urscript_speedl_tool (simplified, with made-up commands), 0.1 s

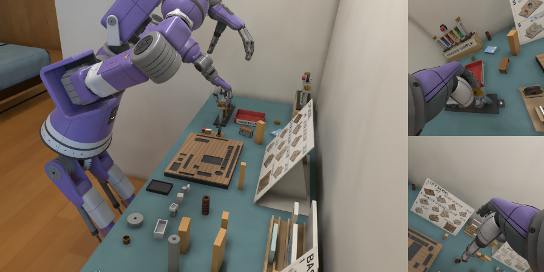R 90 247 997, 0 100 0, 96 0 -27, 96, tips 15 -12 123, 21 106 124, 4 106 125, -13 107 122. L 125 632 1536, -1 100 0, -99 -1 -17, 20, tips 18 -28 124, 23 -63 125, 5 -64 124, -10 -41 60. Base. Camera 1552, 3 47 88, 100 -6 0

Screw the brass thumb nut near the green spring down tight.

right: speedl(in_tool([0.000, 0.000, 0.000, 0.00, 0.00, 0.00]), a=5)
right: rq_move(0)
right: set_thumb([0.000, 0.000, 0.000])
right: set_index([0.000, 0.000, 0.000])
right: set_middle([0.000, 0.000, 0.000])
right: set_ring([0.000, 0.000, 0.000])
left: speedl(in_tool([0.000, 0.000, 0.000, 0.06, 0.00, 0.79]), a=5)
left: rq_move(239)
left: set_thumb([-0.017, 0.043, 0.032])
left: set_index([0.004, -0.031, 0.012])
left: set_middle([-0.002, -0.026, 0.021])
left: set_ring([0.000, 0.000, 0.000])
set_base([0.000, 0.000, 0.00])
